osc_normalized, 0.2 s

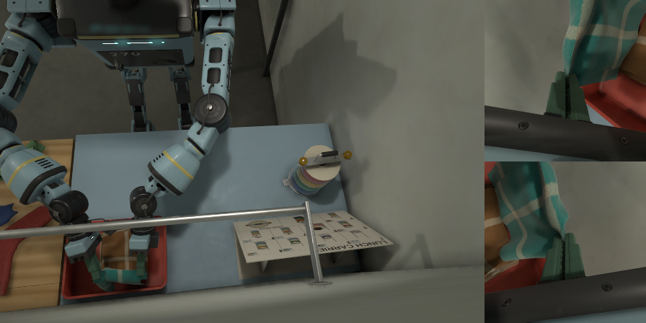R 777 -145 151, 82 21 -53, 54 -3 84, 3. L 780 -26 146, 83 -14 -55, -55 1 -83, 3. Base. Camera 831 164 1106, -35 14 -93, 12 99 10

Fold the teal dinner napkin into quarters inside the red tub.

[0.000, 0.000, 0.000, 0.000, 0.000, 0.000, 0.95, 0.000, 0.000, 0.000, 0.000, 0.000, 0.000, 0.95, 0.000, 0.000, 0.000]
